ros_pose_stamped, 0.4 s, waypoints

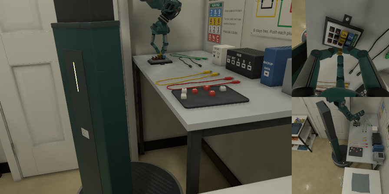R 435 137 71, 0 -1 -100, 67 -74 0, 15, tips 0 -16 152, 13 7 152, -15 9 152. Base. Camera -521 -652 269, 67 65 -36, 68 -73 -4
pose: {position: {x: 0.4346, y: 0.1367, z: 0.0712}, orientation: {x: 0.934, y: 0.358, z: -0.002, w: 0.003}}
gripper: {position: 0.0153}
thumb: {thumb_x: 0.0000, thumb_y: -0.0157, thumb_z: 0.1523}
index: {index_x: 0.0126, index_y: 0.0073, index_z: 0.1523}
middle: {middle_x: -0.0153, middle_y: 0.0088, middle_z: 0.1524}
base: {forward: 0.0000, left: 0.0000, turn_left: 0.000}

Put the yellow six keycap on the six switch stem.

pose: {position: {x: 0.4393, y: 0.1442, z: 0.0635}, orientation: {x: 0.934, y: 0.357, z: 0.002, w: 0.000}}
gripper: {position: 0.0004}
thumb: {thumb_x: 0.0000, thumb_y: -0.0137, thumb_z: 0.1514}
index: {index_x: 0.0096, index_y: 0.0063, index_z: 0.1513}
middle: {middle_x: -0.0116, middle_y: 0.0070, middle_z: 0.1508}
